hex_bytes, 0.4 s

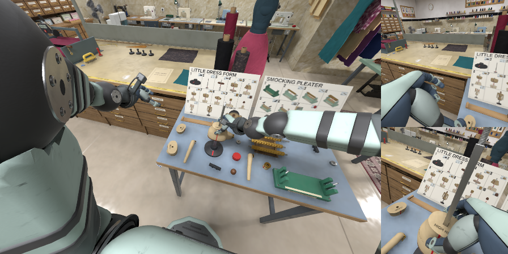R 122 437 379, -52 84 14, 24 -2 97, 44, tips 13 11 104, 18 66 105, 3 68 105, -11 68 102. L -137 295 406, 61 70 36, 49 1 -87, 45, tips 12 0 102, 12 -79 102, 5 -36 62, -8 -34 55. Base. Head 15 49. Camera 615, 0 75 66, 100 0 0

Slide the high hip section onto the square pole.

8068037F580080080068B80066386780F8BF8167FE8B182C7FC8538077FF8007FE8008008006F5800800800800800800800800800800800800800800800800800
